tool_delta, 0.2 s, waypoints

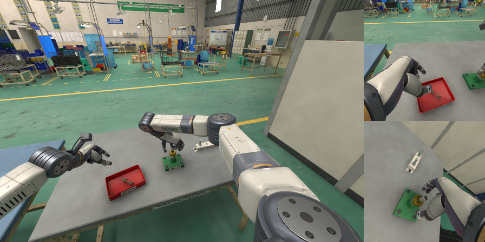R -51 529 576, 0 100 0, 98 0 21, 62, tips 14 8 124, 24 85 126, 6 86 125, -10 40 62, -22 39 56. L -320 457 437, 48 82 31, 53 1 -85, 22, tips 15 -21 124, 15 -73 126, 6 -43 74, -10 -40 66, -22 -39 60. Base. Camera 644, 0 52 86, 100 0 0

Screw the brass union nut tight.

R497503457504506473499t500500500i500499500m500499500r500500502l500500502 L500500500t500500500i500500500m500500500r500500500l500500500 B500500500
